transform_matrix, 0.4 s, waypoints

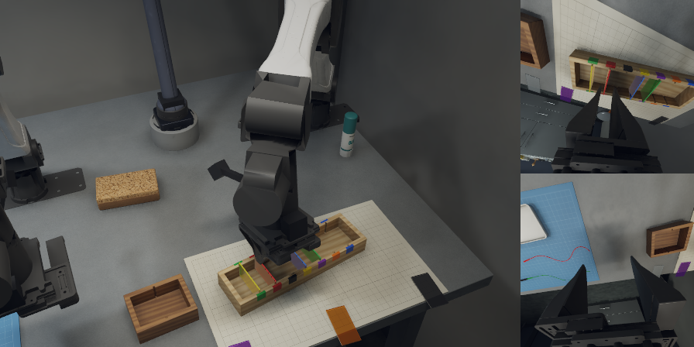R 397 -293 114, -1 5 -100, -5 100 5, 75. L 418 26 61, 21 0 -98, -16 99 -4, 20. Camera 871 -176 656, -69 30 -66, 39 92 0
right matrix: -0.999 -0.048 -0.007 0.397 -0.048 0.998 0.048 -0.293 0.004 0.048 -0.999 0.114; gripper: 0.075
left matrix: -0.963 -0.164 0.213 0.418 -0.168 0.986 -0.002 0.026 -0.210 -0.038 -0.977 0.061; gripper: 0.020

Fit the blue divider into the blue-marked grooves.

left matrix: -0.962 -0.174 0.212 0.410 -0.177 0.984 0.005 0.076 -0.210 -0.032 -0.977 0.060
